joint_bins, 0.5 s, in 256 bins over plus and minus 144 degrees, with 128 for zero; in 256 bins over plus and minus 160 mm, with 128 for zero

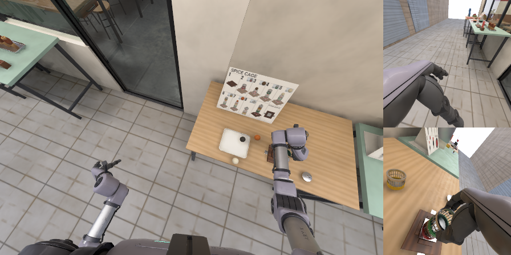R joints 13 23 72 -13 -98 109, 411 -558 130, 2 0 -100, -45 -89 0, 50, tips 16 13 124, 23 77 125, 5 78 125, -12 43 56, -28 40 51. L joints -41 23 114 -30 -65 145, 259 475 139, 57 6 -82, 24 -97 9, 96, tips 15 12 123, 26 -105 124, 5 -106 125, -16 -106 122, -40 -102 103. Torso joints 616. Base. Camera 216 5 903, 36 3 -93, 9 -100 0

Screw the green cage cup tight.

140 128 110 136 119 153 93 128 128 128 128 128 128 128 128 128 128 128 128 128 128 128 128 128 128 128 128 128 255 128 128 128 128 128 128 128 128 128 128 128 128 128 128 128 128 128 128 128
